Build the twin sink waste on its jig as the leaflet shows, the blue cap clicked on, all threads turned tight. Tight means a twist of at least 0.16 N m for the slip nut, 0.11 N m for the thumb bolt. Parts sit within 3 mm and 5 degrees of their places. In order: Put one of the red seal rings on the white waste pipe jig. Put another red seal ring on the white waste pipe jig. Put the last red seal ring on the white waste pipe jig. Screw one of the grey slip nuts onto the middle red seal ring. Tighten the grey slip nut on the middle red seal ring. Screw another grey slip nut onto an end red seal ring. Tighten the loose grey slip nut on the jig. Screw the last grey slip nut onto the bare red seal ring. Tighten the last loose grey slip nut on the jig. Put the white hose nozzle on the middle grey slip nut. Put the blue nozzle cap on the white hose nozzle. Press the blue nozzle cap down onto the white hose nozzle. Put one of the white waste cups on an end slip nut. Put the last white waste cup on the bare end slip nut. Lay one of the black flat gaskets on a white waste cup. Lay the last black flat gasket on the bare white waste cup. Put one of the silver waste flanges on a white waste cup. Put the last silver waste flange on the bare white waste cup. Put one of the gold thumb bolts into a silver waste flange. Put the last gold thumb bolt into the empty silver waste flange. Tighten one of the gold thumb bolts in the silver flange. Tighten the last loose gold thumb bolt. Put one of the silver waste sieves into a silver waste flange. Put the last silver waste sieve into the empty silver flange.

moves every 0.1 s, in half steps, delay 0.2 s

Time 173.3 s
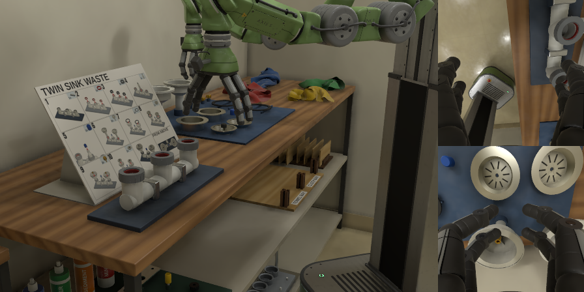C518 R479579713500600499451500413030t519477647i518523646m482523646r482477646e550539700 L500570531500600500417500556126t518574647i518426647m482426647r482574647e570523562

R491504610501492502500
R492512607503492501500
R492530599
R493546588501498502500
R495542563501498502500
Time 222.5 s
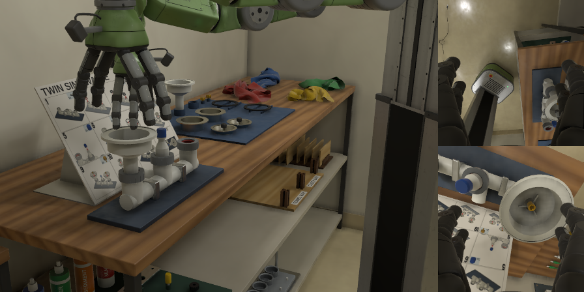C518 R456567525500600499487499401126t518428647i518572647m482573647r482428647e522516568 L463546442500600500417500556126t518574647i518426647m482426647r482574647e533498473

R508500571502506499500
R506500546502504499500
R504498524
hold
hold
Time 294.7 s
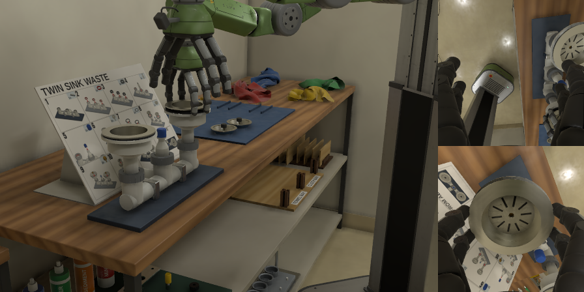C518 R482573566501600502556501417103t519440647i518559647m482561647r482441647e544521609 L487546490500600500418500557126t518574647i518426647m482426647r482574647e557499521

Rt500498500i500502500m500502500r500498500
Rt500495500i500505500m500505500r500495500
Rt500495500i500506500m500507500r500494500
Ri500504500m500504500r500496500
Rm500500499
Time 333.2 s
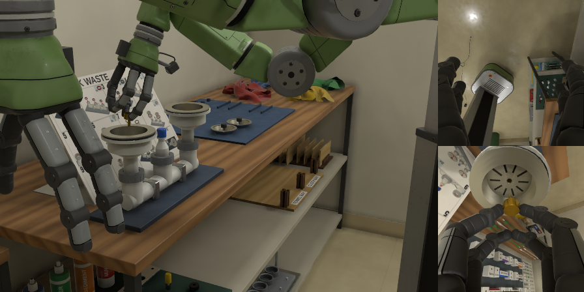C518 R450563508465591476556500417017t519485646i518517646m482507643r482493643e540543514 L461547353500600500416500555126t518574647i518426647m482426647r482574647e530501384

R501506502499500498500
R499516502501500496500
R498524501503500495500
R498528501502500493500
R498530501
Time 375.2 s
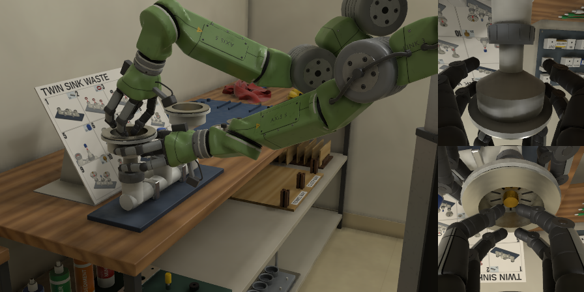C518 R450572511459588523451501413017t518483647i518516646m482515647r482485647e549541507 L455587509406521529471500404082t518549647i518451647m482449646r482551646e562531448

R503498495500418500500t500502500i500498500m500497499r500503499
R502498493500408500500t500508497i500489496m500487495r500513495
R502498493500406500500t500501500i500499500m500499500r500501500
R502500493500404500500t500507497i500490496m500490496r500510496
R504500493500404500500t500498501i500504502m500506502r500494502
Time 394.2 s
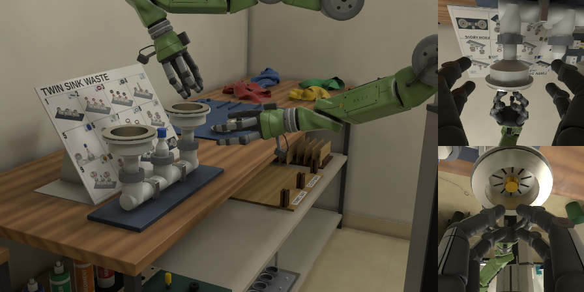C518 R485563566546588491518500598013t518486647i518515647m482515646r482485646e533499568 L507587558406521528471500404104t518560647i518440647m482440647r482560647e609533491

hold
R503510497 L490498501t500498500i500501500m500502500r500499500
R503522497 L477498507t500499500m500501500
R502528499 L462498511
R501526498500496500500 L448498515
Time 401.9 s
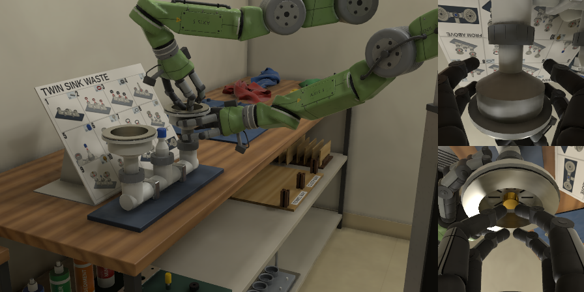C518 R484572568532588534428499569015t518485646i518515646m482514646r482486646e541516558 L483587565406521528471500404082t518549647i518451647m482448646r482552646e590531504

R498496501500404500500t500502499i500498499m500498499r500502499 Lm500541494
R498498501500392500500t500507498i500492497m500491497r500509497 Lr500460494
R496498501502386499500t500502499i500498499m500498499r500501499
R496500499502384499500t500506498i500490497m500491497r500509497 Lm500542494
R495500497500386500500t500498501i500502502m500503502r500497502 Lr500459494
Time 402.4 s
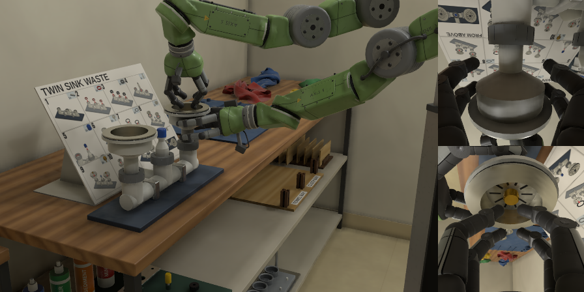C518 R481571569497589546400500493010t518487646i518513645m482512645r482488645e561527558 L483587565406521528471500404082t518549647i518451647m482448646r482551646e590532504

R496498495501386502500
R496498493501384502500r500495502 Lm500543493
R498498492500384500500 Lr500458493
R500498492500386500500i500501500
R502498491501384502500m500501500
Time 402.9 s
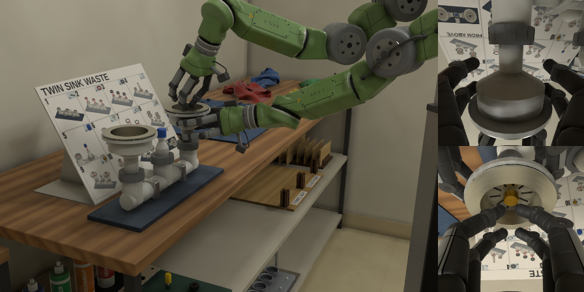C518 R478571567457589519460500408012t518486646i518514647m482513647r482487647e581535565 L483587565406521528471500404082t518549647i518451647m482448646r482552646e590532504

R502498491501384502500
R504498493500386500500e456498520
R506498492500388500500e432508524
R508498491500386500500e419496528 Le497496503
R508498493500384500500
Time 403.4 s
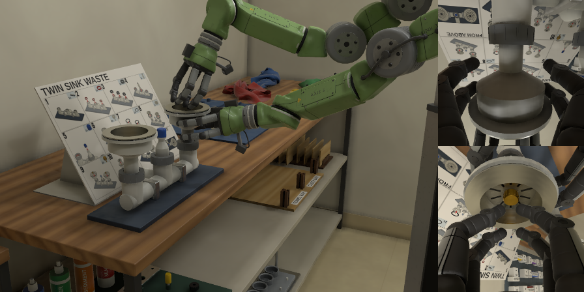C518 R479571564463588472561500420013t518486646i518514647m482514647r482486647e574535570 L483587565406521528471500404082t518549647i518451647m482448646r482552646e591532504

R508498498500382500500
R510498497501382502500
R510496499501382502500
R512498498502384499500
R513498500502384499500e414416486
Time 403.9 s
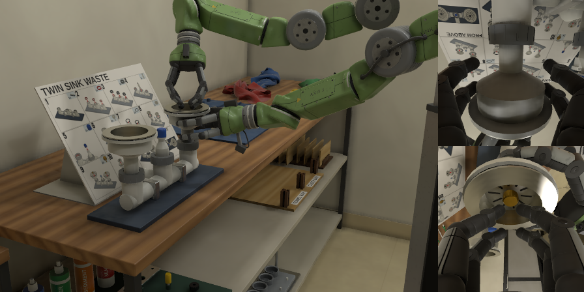C518 R481571563507588454599500516013t518486646i518515647m482515647r482486647e550520576 L483587565406521528471500404082t518549647i518451647m482448646r482552646e590531504

R511498501500382500500e426440476
R509498503501382502500e442460465
R507498504501388502500e461472460
R506498505500402500500
R506500505500418500500e490492467
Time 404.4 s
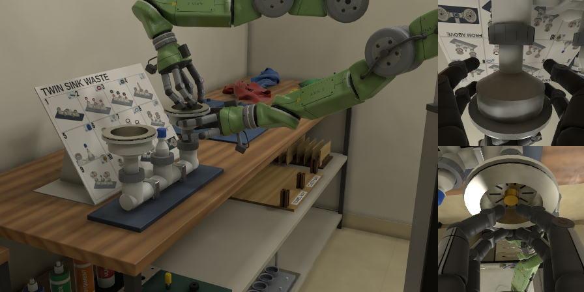C518 R484571565544588485532500595013t518486646i518515647m482515647r482486647e533504568 L483587565406521528471500404082t518549647i518451647m482448646r482552646e590531504

R504502505501440502500
R505502503500462500500
R502500501500482500500
R502498499
hold
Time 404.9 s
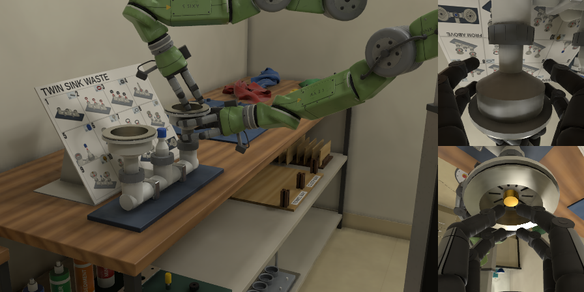C518 R485571567545588512474500597013t518486646i518515647m482515647r482486647e532503563 L483587565406521528471500404082t518549647i518451647m482448646r482552646e590531504

hold
R504504499
R504510499
R504510499
R502508499t500503500i500497500m500497500r500503500
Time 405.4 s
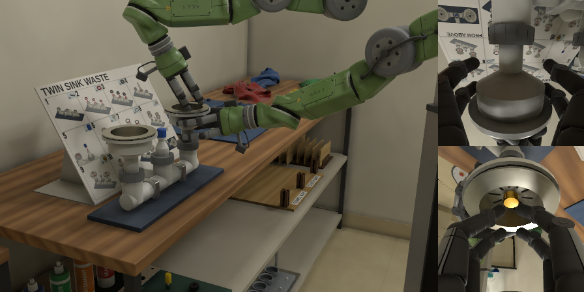C518 R484573567545588512474500597013t518486646i518515647m482515647r482486647e532504563 L483587565406521528471500404082t518549647i518451647m482448646r482552646e590531504

Rt500505500i500495500m500494500r500505500
Rt501500500i500500501
R506502498t500499500i500501500m500494500r500505500
Rm500494499r500505500
Rm500495500r500505500
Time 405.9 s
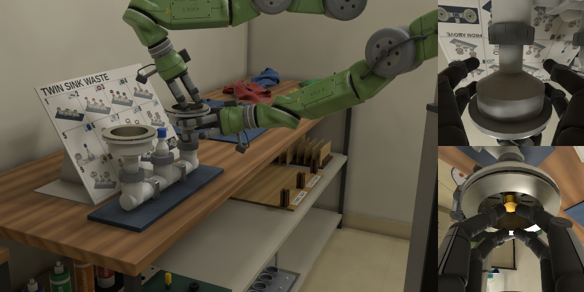C518 R484574567545589512474500597012t518486647i518514647m482509647r482491647e532505563 L483587565406521528471500404082t518549647i518451647m482448646r482552646e590531504

Rt500507497i500490496m500492496r500508496
hold
R504500499502502499500t500507498i500490497m500492496r500507496
R505500496502510499500i500490497m500492496r500508496
R505502496500520500500t501505498i500489496m500491496r500509496
R505502496500540500500t501506497i500488495m500489495r500510495
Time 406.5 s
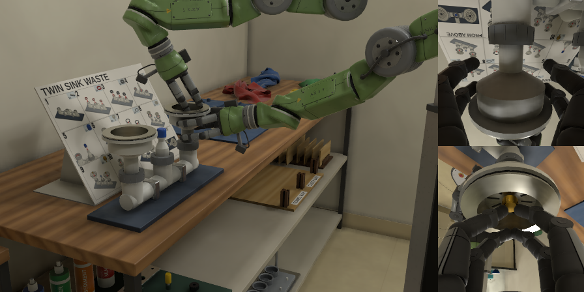C518 R484574567545588512475499597007t518490646i518512646m482506646r482494646e532505563 L483587565406521528471500404082t518549647i518451647m482448646r482552646e590531504

R505502494500564500500t501507497i500486494m500488494r500511494
R504502493498588501500t500508497i500485494m500487494r500513494
R502502493498606501500t500509496i500484493m500486493r500514493e523534541 Lr500457493
R502504493498614499500t500510496i500483492m500485492r500515493e539538540
R500504492498616499500t501511495i500481492m500484491r500516492e558552533
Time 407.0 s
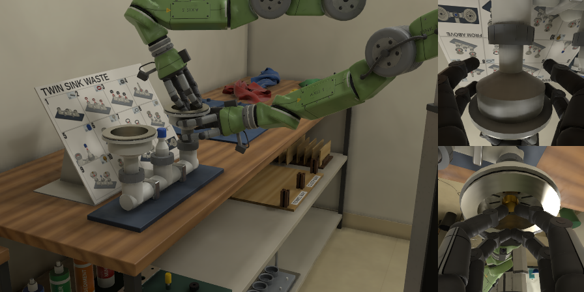C518 R484574565544589486531500595006t518490646i518512646m482505646r482494645e535510571 L483587565406521528471500404082t518549647i518451647m482448646r482552646e590531504

R498502492500616500500i500480491m500482491r500517491
R498504492500616500500t501512494i500479490m500481490r500519490 Lr500457493
R497504497498616501500t500513493i500478489m500480489r500520489
R498504499498616501500t500514493i500476488m500479488r500521488
R496504499498612501500
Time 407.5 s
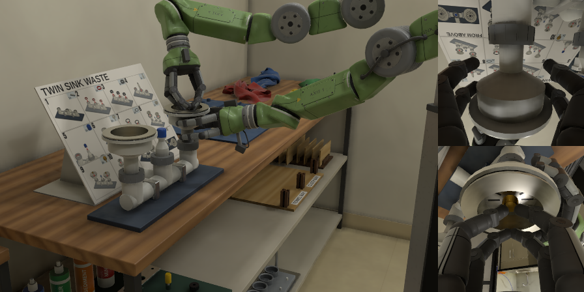C518 R482574563508589455598500518006t518490646i518512646m482505645r482494645e554530575 L483587565406521528471500404082t518549647i518451647m482449646r482552646e590531504

R496502501498608501500t501516492i500474487m500477487r500523487
R497504503498610501500i500473486m500476486r500524486
R497504503499614502500t501517491i500472485m500475485r500525485
R499504504499616502500t500518491i500470484m500474484r500526485
R500504506498616501500t500519490i500469483m500473483r500527483
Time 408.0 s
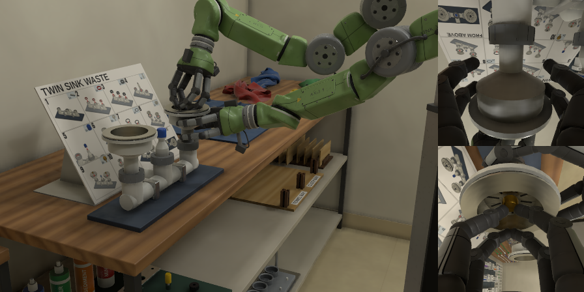C518 R479574564465589470566500425006t518490646i518512646m482504645r482494645e574544569 L483587565406521528471499404082t518549647i518451647m482448646r482552646e590531504

R500504506498616501500i500468482m500472482r500528483
R502504508501616502500t501520489i500467481m500471481r500529482
R504504507501616502500t501521488i500466480m500470480r500530481
R506504507501616502500t501522488i500465479m500469479r500531480
R508504506500616500500t500523487i500464478m500468478r500532479
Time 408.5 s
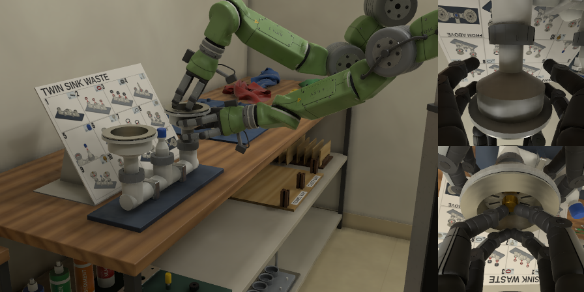C518 R478574567456588516466500406006t518490646i518512646m482504645r482495645e576546564 L483587565406521528471499404082t518549647i518451647m482448646r482552646e590531505

R507504504500616500500i500463477m500467477r500533478
R509504503500616500500t500524486i500462476m500466476r500534477
R511504501502616499500t501525485i500461474m500465474r500535475
R513504500502616499500e412436487 Le500502500
R512504498500616500500t501527484i500460473m500463473r500536474
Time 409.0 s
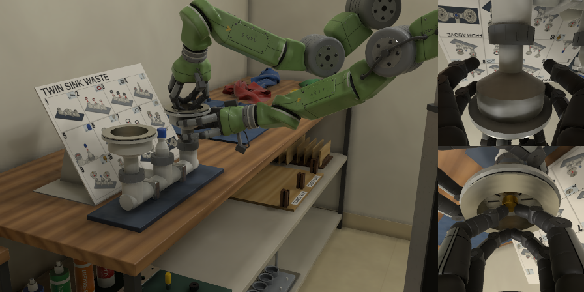C518 R481574569493589546401500485006t518490645i518512646m482504645r482495645e555537557 L483587565406521528471499404082t518549647i518451647m482448646r482552646e590531505

R510504497500604500500t501527483i500459471m500463471r500537472
R510502497500588500500t501528483i500458471m500462471
R510500497500558500500t501523487i500465478m500469478r500531479
R508498498t500509495i500483491m500489493r500511493
R506492498t500496500i500501499m500508500r500493500
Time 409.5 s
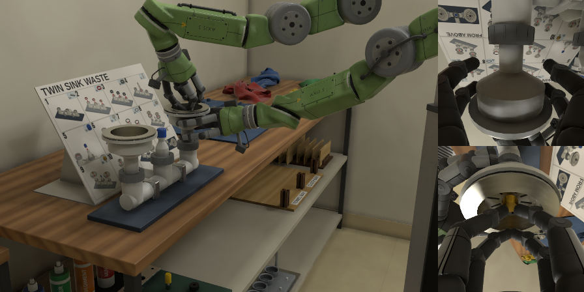C518 R483574568532588534428500569006t518490646i518512646m482504645r482495645e539518558 L483587565406521528471500404082t518549647i518451647m482448646r482552646e590531504

R506486498t500493501i500505500m500512501r500489501
R504482499502482499500t500492502i500506501r500490502
R502484499502460499500t500496501i500505501
R500490500500434500500
R498496501500410500500t500502500i500498500m500499500r500501500e562536492 Le498502501
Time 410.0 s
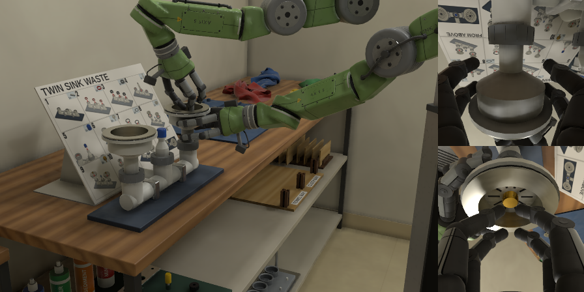C518 R483572568531588536425500566017t518483647i518516647m482515646r482485646e541517557 L483587565406521528471500404082t518549647i518451647m482448646r482552646e590531504

R499498502500396500500t500504499i500493498m500494498r500506498
R496498501500390500500t500501500i500499500m500500501r500501500
R496498499502386501500t500505498i500493497m500494498r500506498
R495498497502384501500t500511495i500484493m500485493r500515493
R496498495500384500500t500499501i500502501m500501501r500498501
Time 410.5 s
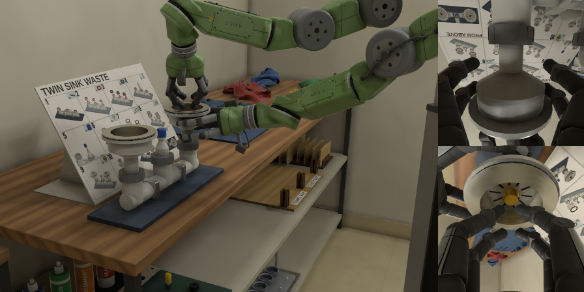C518 R481571569492589546402500482012t518486646i518513646m482514646r482487646e563529559 L483587565406521528471500404082t518549647i518451647m482448646r482552646e590532504

R496500495500386500500m500506503
R498498494501386502500
R498498492501384502500
R500498492500384500500
R502498491500384500500
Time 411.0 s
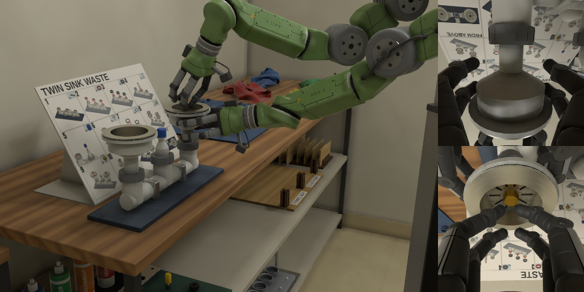C518 R478571567455588514470500405012t518486647i518514646m482513646r482486646e582535565 L483587565406521528471500404082t518549647i518451647m482448646r482552646e590532504

R503500491500386500500
R504498493501390502500e446504520
R506498492500390500500e428508526 Le499496502
R508498493500386500500e416486527
R509496495500384500500
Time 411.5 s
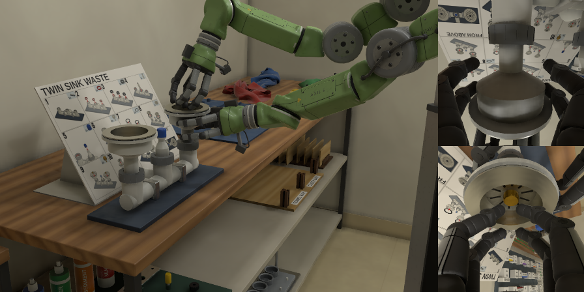C518 R479571564465588468568500426013t518485647i518515646m482514647r482486646e572535571 L483587565406521528471500404082t518549647i518451647m482448646r482552646e590532504

R510498497500384500500
R510496497501384502500
R510496497502382501500
R512498498502382499500
R513498502500382500500e420424482
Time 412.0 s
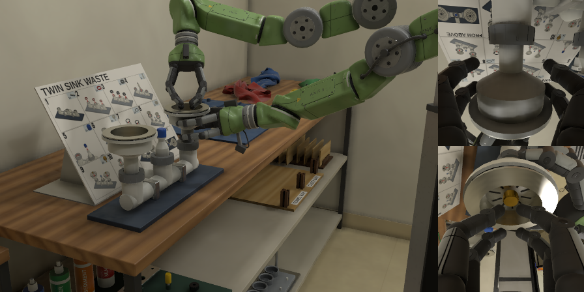C518 R481571563506588453599500513013t518485647i518515646m482514647r482486646e553523575 L483587565406521528471500404082t518549647i518451647m482448646r482552646e590531504

R511500503500384500500e433450472
R507500504500384500500e447464464
R506498505501392502500e467476460
R506498505501408502500e487488462
R506500505502428499500
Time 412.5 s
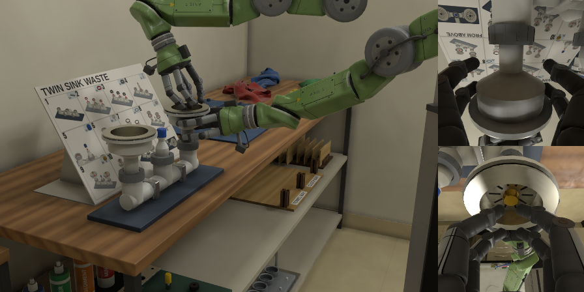C518 R484571565546588488524500597013t518485647i518515646m482514647r482486646e532504568 L483587565406521528471500404082t518549647i518451647m482448646r482552646e590531504

R505502503502448499500
R502502501500470500500
hold
hold
hold
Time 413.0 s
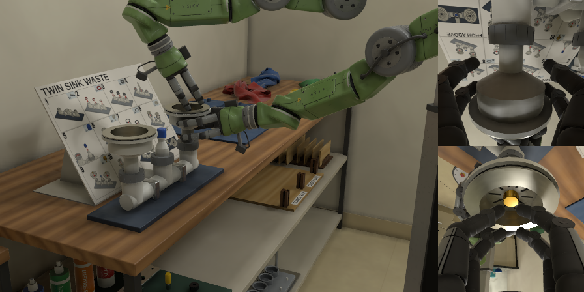C518 R484572567545588513474500596013t518485647i518515646m482514647r482486646e532502563 L483587565406521528471500404082t518549647i518451647m482448646r482552646e590531505

hold
hold
R504502499
R504508499
R504510499
R504508499t500503500i500497500m500497500r500502500
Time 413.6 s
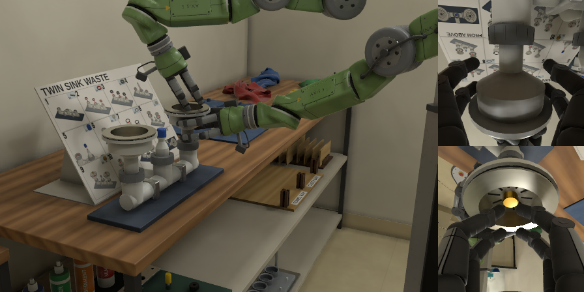C518 R484573567545588512474500597013t518485647i518515646m482514647r482486646e532503563 L483587565406521528471500404082t518549647i518451647m482448646r482552646e590531505

R504504499t500505500i500495500m500495500r500505500
Rt500501500i500501500m500495500
Ri500501500m500495500r500505500
Rm500495500r500505500
Rm500495500r500505500
